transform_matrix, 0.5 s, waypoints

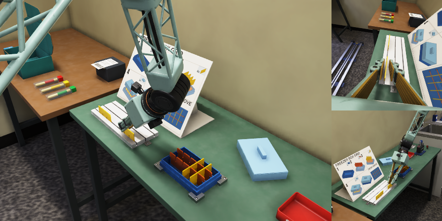R 747 515 66, 0 71 -70, 100 1 0, 18. Base. Camera 295 -253 688, 54 65 -54, 77 -64 0
matrix: -0.007 1.000 -0.004 0.747 0.704 0.007 0.710 0.515 0.710 0.002 -0.704 0.066; gripper: 0.018
base: 0.000 0.000 0.000

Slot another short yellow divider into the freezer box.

matrix: -0.006 1.000 -0.002 0.747 0.705 0.006 0.709 0.515 0.709 0.003 -0.705 0.066; gripper: 0.002
